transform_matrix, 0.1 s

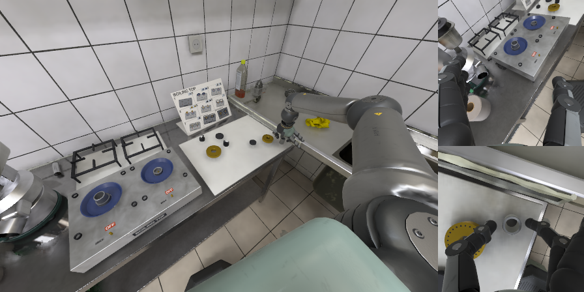R 578 -660 871, 17 -34 -93, -84 -54 4, 44, tips 0 -32 145, 23 103 129, 0 30 146, -23 100 132. L 279 476 1160, 73 -46 -51, -65 -70 -30, 126, tips 0 76 145, 23 -74 147, 0 -74 147, -23 -74 147. Base. Head -24 45. Camera 127 -33 1474, 65 -28 -71, -40 -92 0
right matrix: 0.512 -0.842 0.169 0.578 -0.773 -0.538 -0.336 -0.660 0.374 0.041 -0.926 0.871; gripper: 0.044; thumb: 0.000 -0.032 0.145; index: 0.023 0.103 0.129; middle: 0.000 0.030 0.146; ring: -0.023 0.100 0.132
left matrix: 0.217 -0.653 0.725 0.279 -0.551 -0.696 -0.462 0.476 0.806 -0.299 -0.511 1.160; gripper: 0.126; thumb: 0.000 0.076 0.145; index: 0.023 -0.074 0.147; middle: 0.000 -0.074 0.147; ring: -0.023 -0.074 0.147
base: 0.000 0.000 0.000
head: -0.413 0.786

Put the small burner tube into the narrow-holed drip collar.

right matrix: 0.513 -0.841 0.171 0.578 -0.772 -0.539 -0.336 -0.659 0.375 0.041 -0.926 0.868; index: 0.023 0.104 0.129; middle: 0.000 0.030 0.147; ring: -0.023 0.104 0.128
left matrix: 0.218 -0.653 0.725 0.279 -0.550 -0.696 -0.462 0.476 0.806 -0.298 -0.511 1.160
